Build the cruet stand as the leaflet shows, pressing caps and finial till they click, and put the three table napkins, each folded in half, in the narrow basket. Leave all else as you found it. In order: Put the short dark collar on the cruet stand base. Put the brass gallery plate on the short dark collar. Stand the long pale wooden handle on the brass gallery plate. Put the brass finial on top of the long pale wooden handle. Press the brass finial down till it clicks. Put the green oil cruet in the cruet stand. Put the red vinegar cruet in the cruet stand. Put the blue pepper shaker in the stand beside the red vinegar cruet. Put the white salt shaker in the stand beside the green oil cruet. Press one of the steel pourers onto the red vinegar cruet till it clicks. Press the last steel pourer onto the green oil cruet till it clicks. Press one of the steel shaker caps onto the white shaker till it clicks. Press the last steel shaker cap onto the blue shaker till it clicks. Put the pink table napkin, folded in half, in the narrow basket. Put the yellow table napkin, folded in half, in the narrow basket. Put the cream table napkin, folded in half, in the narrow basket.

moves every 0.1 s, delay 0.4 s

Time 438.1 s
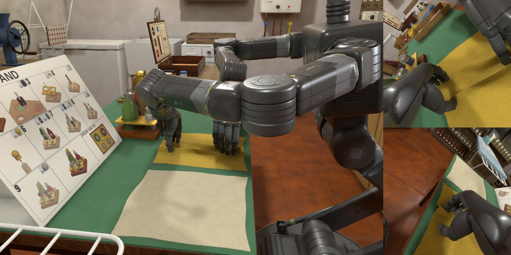C521 R529592453500600499481499402040t516523623i521577625m504579625r487576622l473578610e533537555 L485592458500600500481500402046t516479624i521418625m504417625r487417622l472416609e534539384

Rt500490501 L501503499m500502501r500504500l500503500
R501502501t500491501m500501500 Lt500503501
Rt500492500 Ll500502500
R501502501501500500500t500494500i500498500m500499500r500499500l500498500 Lr500501500
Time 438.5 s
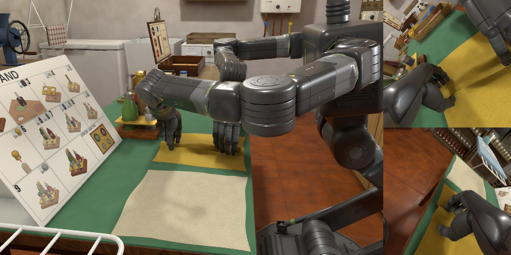C521 R529591453500600499481499402043t515520624i521578626m504579625r487578622l473581610e533537556 L486592458500600501481501402039t515475623i521420625m504423625r487425622l472424609e534539384

Lt500505500i500500501m499500500r500498500l500498500
Rt500503500r500496500l500498500 Lt500509500i500497500m500497500r500493500l500493500
Rt501514499i500495500m500498500r500495500l500496500 L501503499t500512500i500494500m500494500r500489500l501492500
R501502502t501523497i500490499m500496499 Lt500509500l501493500
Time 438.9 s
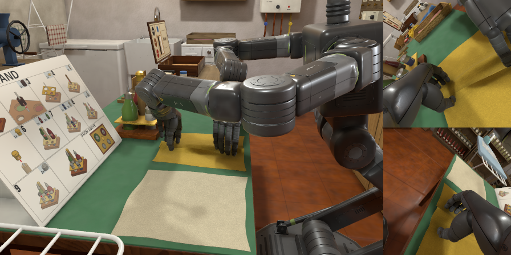C521 R529591453500600500481500402050t515515624i521580626m504580625r487580622l473582610e533537555 L486592458500600501481501402037t516475624i521424625m504424625r487429622l472427609e534539384

R501503502t502525495i500488498m500494499 Lt500509500i500494500m500495500l500494500
Rt501513497m500494499r500496500l500496500 Li500494500m500496500
R501502502t499486503i500502501m500500501r500502500l500501500 Lt500506501i500494500m500496501
Rt499479504i500509501m500505501r500505500l500505500 L502502501i500494500
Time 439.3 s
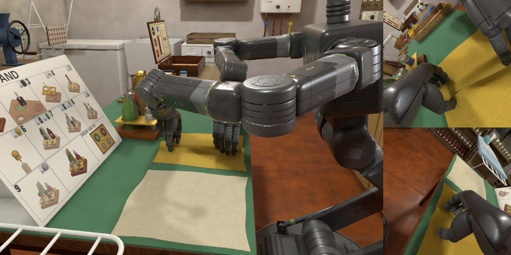C521 R529591453500600500481500402046t515518624i521578626m504578625r487576622l473578610e533537555 L486592458500600501481501402047t515483624i521422625m504421625r487420622l473420609e534539384

R501499501500500500500i500511502m500506502 L501499501500500500500m500497501
Rt499488501i500510501m501506501 Lt500503500i500499500
Rt499490500i500503500 Li500502500
Ri500500499 Lt499501500i500503500
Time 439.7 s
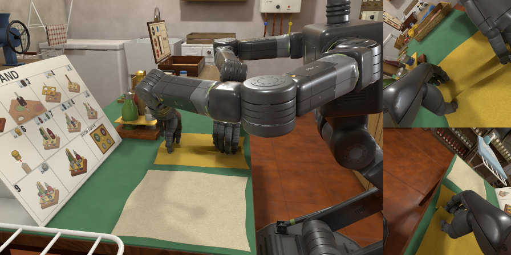C521 R529592453500600499481499402029t516528623i521571625m504574624r487574622l473576610e533537555 L486592458500600500481501402056t515489624i521417625m504418625r487418622l473415609e534539384

Rt500494500i500498499 Lt499500500
Ri500498500 Lt500497500i500502500m500501500r500502500l500502500
Rt500502500 L501499501t500493500i500503500r500504500l500504500
R501498501t500503500 L501496501t500495500i500501500r500502500l500502500
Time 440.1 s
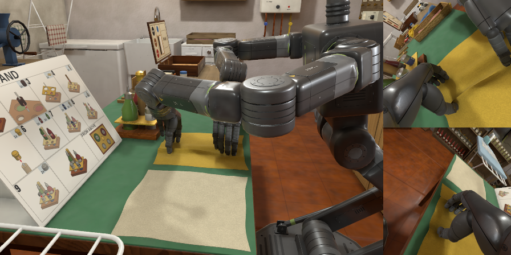C521 R529591453500600499480499402050t515515624i521581626m504579625r487579622l472581610e533537555 L485591458500600501481501402060t515491625i521416625m504416625r487418622l473415609e534539384

R501495500t500504500m499501500 L501493500t500499500i500499500r500498500l500498500
R501490499m499500500 L501489499t500503500i500497500m500499500r500495500l500496500
R501488496t500503500i500498500m500497500r500499500l500499500 L501488496499501501500t500501500i500501500m500501500r500499500l500501500
R500490491t500505500i500497500m500498500l500498500 L501490491t500495499i500504500r500506500l500506500
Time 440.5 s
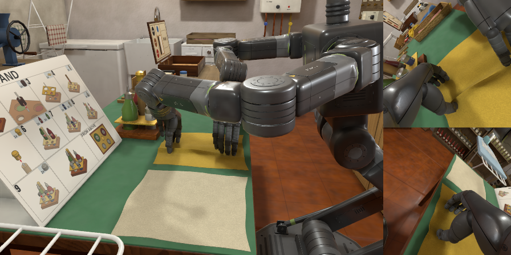C521 R529591453500600499480499402052t515512624i521579625m504580625r487579622l472581610e533537555 L485591458500600501481501402055t515488625i521419625m504417625r487420622l473418610e535539384

R499494486501500500500t501512498i500493499m500496499r500496500l500496500 L500494487t500498500i500503500m500503500r500503500l500501500
R498496484t501500500i500499500m500499500r500497500 L500497485t500498500m500501500r500503500l500502500
R498497482t500506499i500496499m500496499r500496500l500496500 L500498484t500492500i500505500m500504500r500504500l500504500
R498497482t499498501i500499500m500498500l500499500 L500497485t500498500i500503500m500503500r500503500l500501500
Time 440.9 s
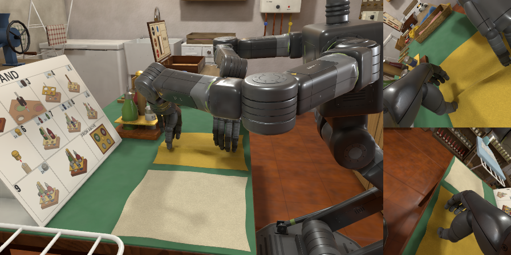C521 R529588451500600499481499402048t515516624i521578625m504579626r487578622l472581610e533535555 L485587457499600500480500402056t515488625i521418625m504417625r487418622l472417610e535538383

R498498482t499502500i500496500m500495500r500496500l500497500 L501497485t500496500i500505500m500505500r500506500l500503500
R498499483t500500501l500497500 L501498485t500496500i500505500m500505500l500503500
R499501485i500501500m500501500 L500500485t500496500m500505500r500504500l500503500
R499505488t501509499i500497500m500499500 L500505488t500496500i500504500m500505500l500503500
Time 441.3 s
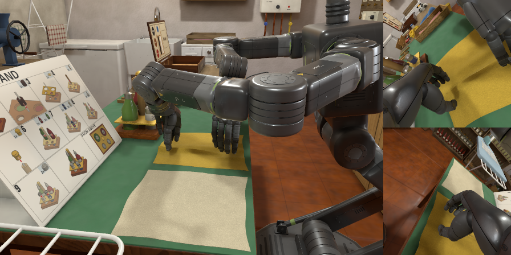C521 R528587444501600501481501402037t515522624i521573625m504576625r487574622l472576610e532534547 L485586449499600500480500402046t515482624i521423625m504420625r487423622l472421610e537537380

R500508492t500501500i500499500m500498500e502510490 L500508491t500495499m500502500l500503500
R500507496t500507499i500496500e502514494 L500507494t501486497i500507499m500504499
R500504498499500501500t499496500i500501500e502513496 L500505497t500497500i500502500m500502500
R501502499 Lt499504501i500499500m500501500
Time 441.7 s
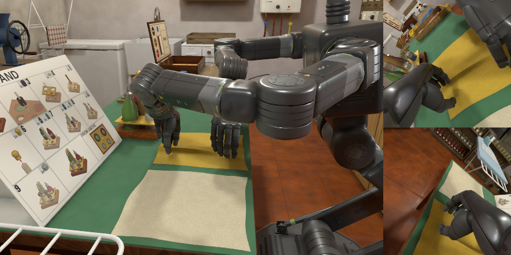C521 R527587436501600501481501402035t515523624i521571625m504573625r488571622l472573610e532535539 L485587443500600500480500402036t515478624i521428625m504426625r487428622l472424610e540537377

L501500501
hold
hold
hold
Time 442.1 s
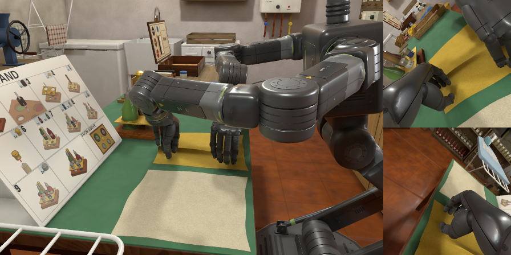C521 R526590434500600500481500402028t515527624i521569625m504571625r488571622l472573610e533540537 L485590440500600500480500402024t516470623i521433625m504430625r487429622l472427610e541538376

R501500501 L501499501
R501501501 L501500501
R501501501 L501501501
R501501501 L501501500
L501501500
R501500500 L501501500
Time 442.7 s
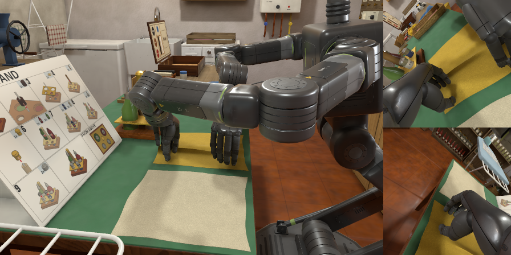C521 R526590434500600500481500402032t514523624i521570625m504571625r488571622l472573610e533540537 L485590440500600500480500402032t515477624i521430625m504430625r487429622l472427610e541538377

R500501499 L501501499
R500501497 L500501497
R500501496t501501500r500498500l500498500 L500501495
R500501495t501506499i500499500m500499500r500495500l500495500 L500501495
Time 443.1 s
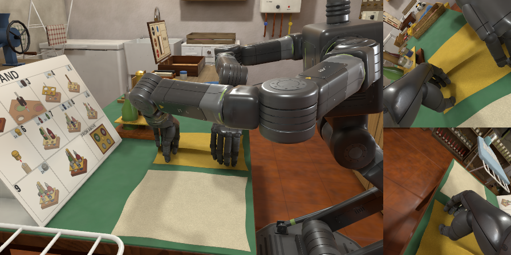C521 R526591434500600500481500402032t514523624i521570625m504571625r488571622l472573610e533541537 L485591440500600500480500402032t515477624i521430625m504430625r487429622l472427610e541539377

R500501495t501511498i500496499m500498499 L500502495t501501500
R500500495t501514497i500495499m500498499 L500501494
R500500496t501509499m500498500r500498500l500498500 L500501494m500501500
R500500496t500501501i500500501m500499501r500498500l500498500 L501501495
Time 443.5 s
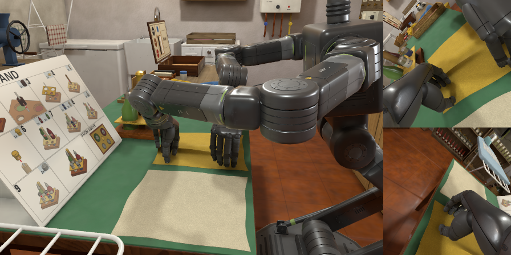C521 R526592433500600500481500402033t514522624i521569625m504570625r488571622l472573610e534541535 L484592439499600500480500402032t515476624i521430625m504429625r487429622l472427610e541539376

R501499496t499489503i501508502m500504502r500505500l500505500 L501501495t500502500
R501500496t499488502i501510502m500506502 L501501495
Rt500488502i501510502m500506502 Li500501501
Rt500490501m500505501 Lt500502501m500501500
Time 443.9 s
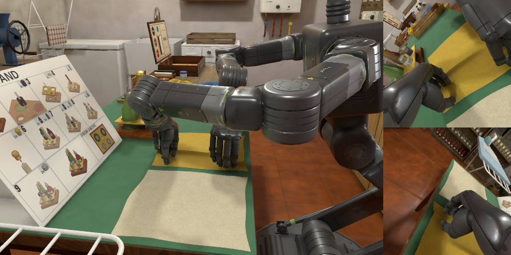C521 R526592431500600500481500402016t516535622i521564624m504567624r488566622l472568610e534541533 L484592437499600500480500402032t515476624i521429625m504429625r487429622l472427610e542539376

Rt500492501i500506501
Rt500493501i500506501 Lt500499500i501501500
hold
Rt500495500
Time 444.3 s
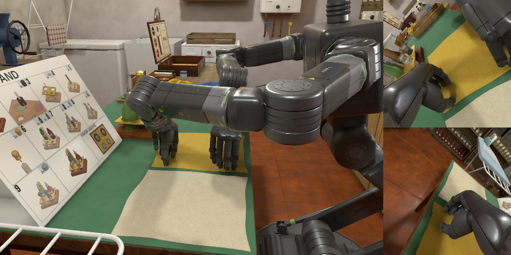C521 R525591429500600500481500402028t515527624i521569625m504569625r488571622l472572610e534541531 L484592435499600500480500402033t515477624i521429625m504429625r487429622l472427610e543539375

Ri500504500 Li500502499
R500501501 L501501500
R500498501501499500500t500498500 L501498499499499500500
R501494501501498500500t500499500m500500501 L501494500499497500500
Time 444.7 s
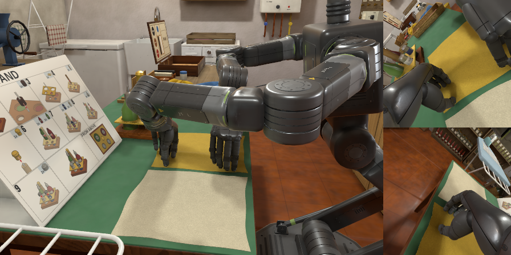C521 R526591429500600500481499402034t515522625i521571626m504572625r488571622l472573610e534541531 L484591435499600500480500402032t515477625i521429626m504430625r487429622l472427610e543539375

R501489503500497500500t500503500i499500500 L501489503499496500500
R502487507500497500500t500502500i500499500m500500499r500503500l500503500 L502487507500497500500t500503500i500497500m500497500r500498500l500498500
R503490514i500498500 L503490514500498500500
R504495519500499500500t500498500i500501500m500503499r500504500l500504500 L502495519t500504500i500495500m500496500r500497500l500497500
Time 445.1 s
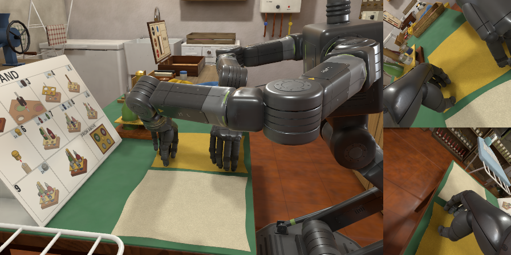C521 R525591429500600500481500402039t515519624i521574626m504572626r488571622l472573610e534541531 L484591435500600500481500402031t515477624i521430625m504430625r487429622l472427610e543539375

R504498521 L502497521t500503500m500497500r500497500l500497500
R504498522t500497500i500503500m500503500r500503500l500503500 L503498522t500503500i500496500m500497500r500496500l500497500
R504498522t500497500i500503500m500503500r500503500l500503499 L503499522t500503500i500497500m500496500r500496500l500496500
R504498522t500497500m500503500r500503500l501503499 L503499522t500503500i500497500
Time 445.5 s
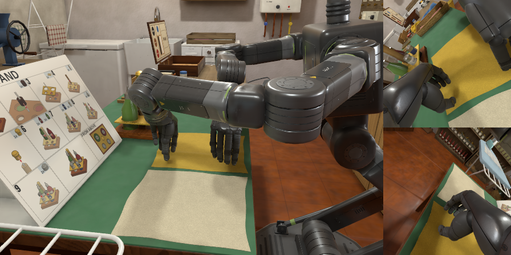C521 R526587432500600501485500401038t515521624i521574626m504573625r487573622l472575610e533539534 L484588438500600500485500401035t515479624i521429625m504428625r487427622l472425610e543538375

R504499522t500496500i500503500m500504500r500504500l501504500 L503499522t500504500i500496500m500496500r500496500l500496499
R504501520l500503500e500498518 L503500520
R504504517t500497500i500503500l500502500 L503504517t500503500m500498500e494500507
R503506513 L502506512
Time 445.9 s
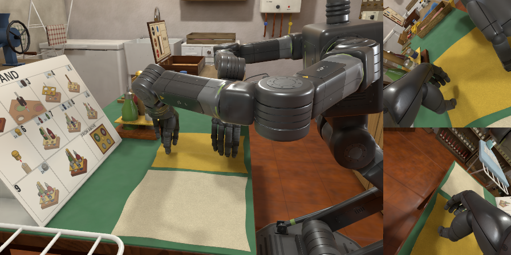C521 R527587441500600500485500401044t515518624i521576626m504576625r487577622l472579610e533540543 L485587447500600499485499401043t515482624i521424625m504424625r487423622l472422610e539538378

R502507509 L502506508
R502505505 L502505504
R501502502 L501502502
hold
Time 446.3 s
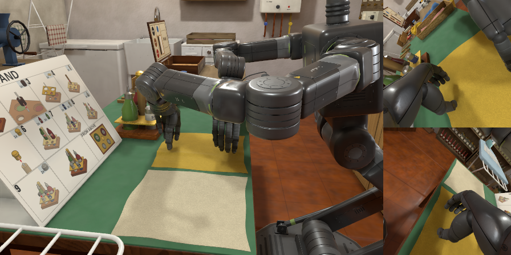C521 R528588450500600500485500401051t515514624i521579626m504580625r487580622l472582609e533539552 L485588455500600499485499401051t515486624i521420625m504420625r487420622l472418609e536539382

hold
hold
R501500501 L501499500
R501501501 L501501500
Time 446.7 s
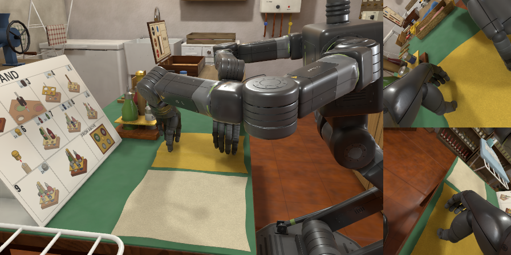C521 R528590452500600501485501401052t514513624i521581626m504580625r487580622l473583609e533541554 L485591457500600499485499401052t515487624i521420625m504420625r487419622l472418609e535540383

R501502501 L501502501
R501502500 L501502501
R501502501 L501502501
R501502501 L501503500
R501502501 L501504500
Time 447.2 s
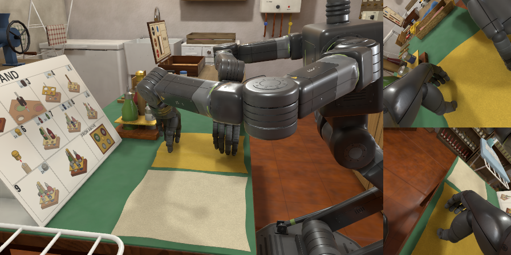C521 R528591452500600501485501401052t514513624i521581626m504580625r487580622l473583609e533541554 L485591457500600499485499401052t515487624i521420625m504420625r487419622l472418609e535540383

R501503501
Ri501500500 L501503500
Li500499501m500499501
R501502501 Lm500498501
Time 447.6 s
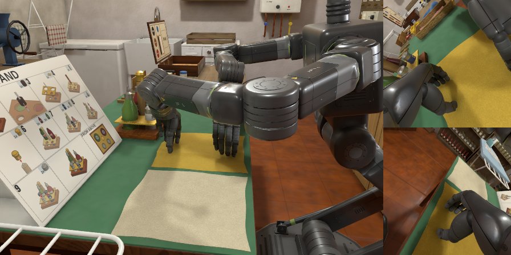C521 R528591452500600500485500401052t514513624i521580626m504580625r487580622l473583609e533542554 L485592458500600500485500401052t515487624i521420625m504420625r487419622l472418609e535540383

Rt501502500i500499500r500499500l500498500 Lt501498500i499500500m500500501r500502500l501503500
Rt500505500i500495500m500495500r500495500l500494500 Lt500494500i500505500m500505500r500505500l501507500
hold
Rt500505500i500495500r500495500l500494500 L501502500i500505500r500506499l500506500
Rt500505500i500495500m500495500r500495500l500494500 Lt500495500i500505500m500505500r500506499l500506500
Ri500495500r500495500l500495500 Lt500496500i500506500m500505500r500506500l500505500
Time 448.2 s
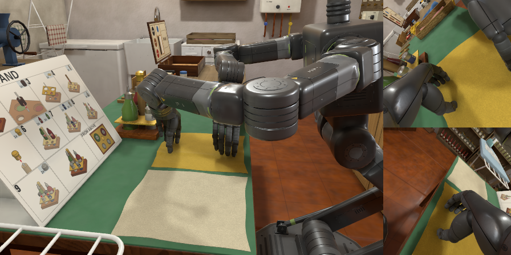C521 R528591452500600500485500401052t515513624i521580625m504580625r487580622l473582609e533542554 L485592458500600500485500401051t515487624i521421626m504420625r487420622l472418609e535540383

Rt500505500i500495500m500496500r500495500l500495500 L502503499t500496500m500505500r500505500l500505500
Rt501505500i500494500m500496500r500495500l500495500 Lt500495500i500506500m500505500r500505500l500505500
Rt501506500i500494500m500496501r500495500l500495500 L501503499t500495500i500502500m500505500r500505500l500505500
Ri500494500m500496501r500494500l500495500 Lt500495500m500505500r500505500l500505500
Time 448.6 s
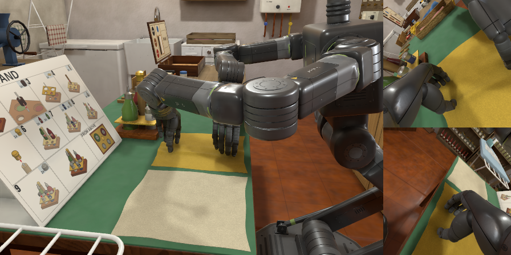C521 R528591452500600500485500401046t515515625i521578626m504574625r487574622l472574609e533542554 L485591458500600500485500401044t515483624i521423626m504426625r487427621l473427609e535540383

Rt500506500i500493500m500495500r500494500l500495500 Lt500494500m500505500r500505500l500504500
R501502502t500506500i500492500m500494500r500494500l500495500 Lm500505500r500505500l500504500
Rt500506499i500492499m500494499r500494500l500495500 Lt500493499m500505500r500505500l500504500
Rt500506500i500491499m500494500r500494500l500495500 Lt500492499m500505500r500505500l500504500
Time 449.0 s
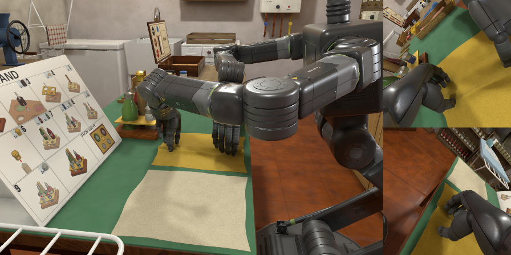C521 R528591452500600500485500401039t515519625i521576626m504569625r487568622l472568609e533542554 L485591458500600500485500401036t515479625i521424626m504432625r487433621l473433609e535540383

Rt500506500i500497499m500494500r500494500l500495500 Lm500505500r500505500l500504500
Rm500495500r500494500l500495500 L501502500t500496500m500505500r500505500l500504500
Rt500506500m500494500r500494500l501495500 Lt500497500m500505500r500505500l500504500
Rt500506500m500494500r500494500l501495500 Lt500496501m500505500r500505500l500504500
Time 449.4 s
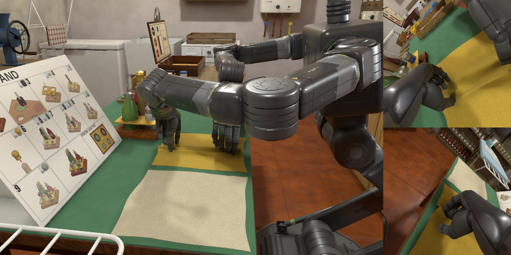C521 R528591451500600500485500401027t515525625i521571626m504563626r487560622l472562609e533542554 L485591457500600500485500401030t515476625i521423626m504438625r487440622l472438609e535540383

Rt500507500m500494500r500494499l500495500 L501503499t500496500m500505500r500505500l500504500
Rt500509499m500494499l500495500 Lt500495500m500506500r500505500l500504500
Rt500505499m500494500 Lt500494500m500506500r500504500l500505500
Rt501514496i500495499m500498499r500505500l500504500 Lt500494500m500503500
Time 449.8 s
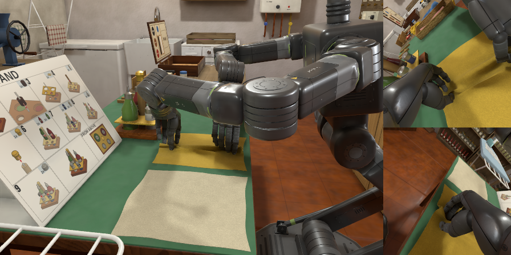C521 R528591452500600500485500401017t515530625i521568625m504556626r487553622l472555609e533542554 L485591458500600500485500401019t515469624i521424626m504444626r487446622l472443609e535540383

Rt502523491i500489497m500496497 L501503499t500493499m500500499
Rt503531487i499484496m501494496 Lt500491499
Lt500493499i500503499m500502499r500494500l500497500
Lt501485495i500509499m500506498r500492500l501492500
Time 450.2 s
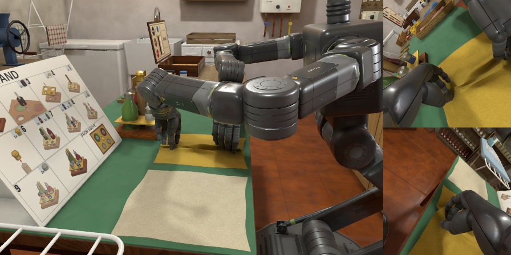C521 R528591452500600501485501401011t515533626i521568625m504549625r487547621l472550609e533542554 L485591458500600500485500401012t515465625i521426626m504449626r487452622l472449609e535540383

R502501501i500491497r500499500l500499500 Lt502476489i499514497m501510496
R502502501m500492496 L501502500t503471485i499515496m501511495r500497500l500496500
Rt501520490 L501502500t502474487r500501500
Li500507498r500501500
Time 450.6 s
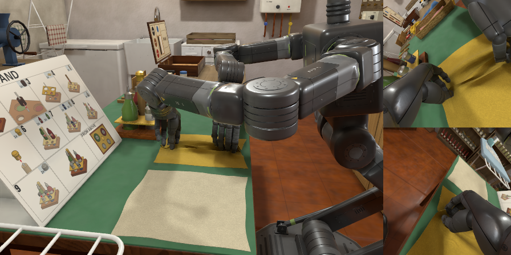C521 R528592452500600501485501401000t517546622i520560624m505549625r487553621l472555609e533542554 L485591457500600500485500401009t515461626i521426626m504448626r487452622l472450609e535540383

Lt499479489
hold
R502503501 L501503500t499481490
hold
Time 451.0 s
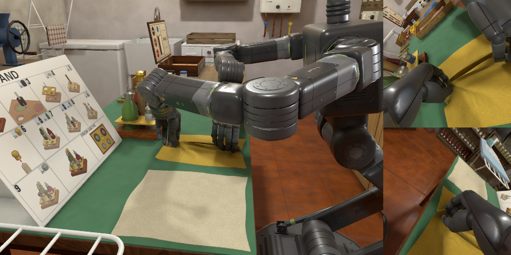C521 R528592452500600500485500401000t518546622i521560624m505549625r487552621l472554609e533542554 L485591458500600500485500401000t519452622i520436624m504450626r487445622l472444609e535540383

R502502501
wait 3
R502500501 L500500500
R502498501 L500498500
R502493501 L501493501m501509496
R503487501 L501487501i500510497l500501500
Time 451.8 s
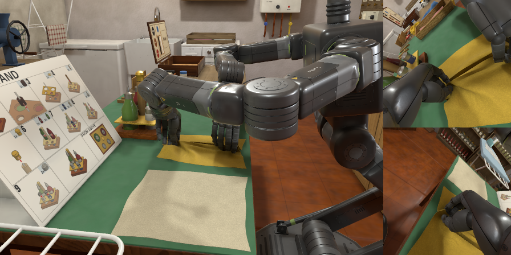C521 R528592452500600500485500401000t518546622i521560624m505549625r487552621l472554609e533542554 L486591458500600500485500401000t520450622i521435624m504451625r487446622l472444609e536540383

R502483500 L501483501500499500500
R501483500 L502482501i500512497
R501483500 L501482501
R501482501 L501482501
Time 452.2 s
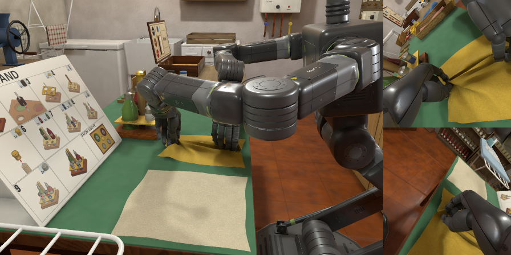C521 R528590452500600501485501401000t518546622i521560624m505549625r487552621l472554609e533541554 L485590457500600500485500401000t520446620i521433625m505459622r487446622l472444609e535540383

R501482501 L501482501
R501482501 L501482501r500501500
R501483500 L501482500
R501483500 L501483501
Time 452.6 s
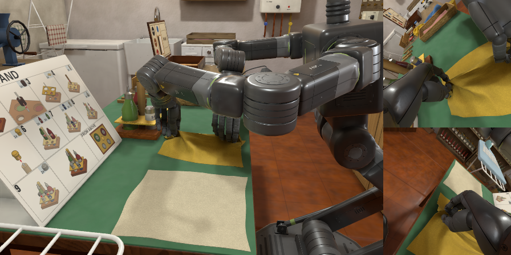C521 R528583452500600500485500401000t518546622i521560624m505549625r487552621l472554609e533538554 L486583457500600500486500401000t519444619i521432625m505460621r487446622l472445609e535538383

R501482501 L501483501
R501482501 L501482501
R501483501 L501482501e498490501
R501483501e499489499 L501482501
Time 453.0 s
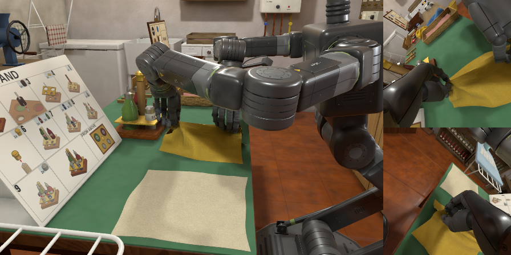C521 R528575452500600500485500401000t518546622i521560624m505549625r487552621l472554609e532534554 L486575457500600500486500401000t519444619i521432625m505460621r487447622l472445609e535535383

R501482501e500488498 L501482500
R501481500e500490498 L501482501
R501482500e500491498 L501482501
R501484501500500499500e500492498 L501483501
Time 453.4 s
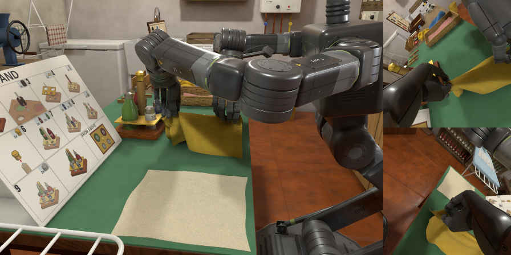C521 R528569452500600501485501401000t518546622i521560624m505549625r487552621l472554609e532530553 L486569458500600500486500401000t519444619i521432625m505460621r487447622l472445609e534532383

R501484501 L501483501
R501486501 L501486501
R501489501 L501489501
R501492500 L501493501
